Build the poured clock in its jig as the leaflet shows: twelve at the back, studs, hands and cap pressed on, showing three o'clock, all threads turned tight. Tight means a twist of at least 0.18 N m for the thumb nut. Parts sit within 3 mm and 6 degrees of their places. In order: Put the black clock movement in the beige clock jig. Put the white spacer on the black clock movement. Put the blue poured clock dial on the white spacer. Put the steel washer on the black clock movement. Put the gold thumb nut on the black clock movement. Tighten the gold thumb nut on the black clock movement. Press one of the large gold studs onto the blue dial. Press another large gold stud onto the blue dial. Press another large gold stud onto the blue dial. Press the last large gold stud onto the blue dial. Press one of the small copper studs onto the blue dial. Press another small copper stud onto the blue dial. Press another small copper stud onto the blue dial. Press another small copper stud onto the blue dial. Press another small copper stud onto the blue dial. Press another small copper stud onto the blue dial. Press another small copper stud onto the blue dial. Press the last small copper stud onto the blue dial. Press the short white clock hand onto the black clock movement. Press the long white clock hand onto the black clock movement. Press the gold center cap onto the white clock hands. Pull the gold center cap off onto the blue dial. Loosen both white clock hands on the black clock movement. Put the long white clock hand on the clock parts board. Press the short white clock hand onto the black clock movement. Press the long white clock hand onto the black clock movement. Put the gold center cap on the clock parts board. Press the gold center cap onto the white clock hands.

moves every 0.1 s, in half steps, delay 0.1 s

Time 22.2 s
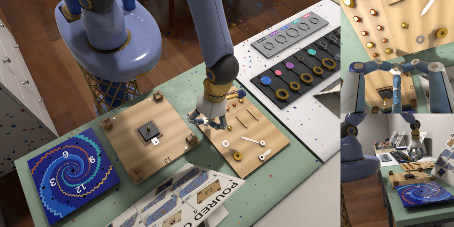C560 R527664332501600500477500403025t500478632i517510632m483509632e494542378

R378500493
R380500492t500504498i496496497m505497497
R384500493
R397498493
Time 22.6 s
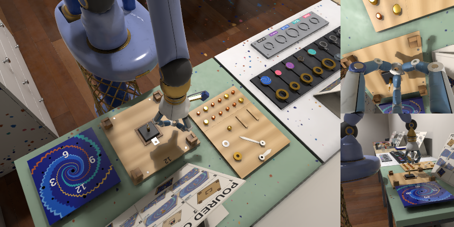C560 R500664331501600500478500403025t500478632i517510632m483509632e481535375

R421500496
R447500498
R472500498
hold
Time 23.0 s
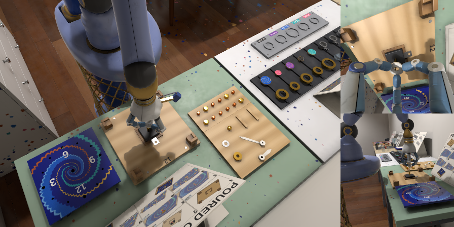C560 R482664330501600500478500403025t500478633i517510632m483509632e472532372

hold
hold
hold
hold
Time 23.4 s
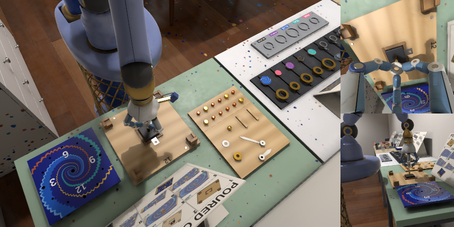C560 R481664330500600500477500403025t500478633i517510632m483509632e472532372

hold
R501502502
R501508502
R501514502
R500518500
R500518500i497495497
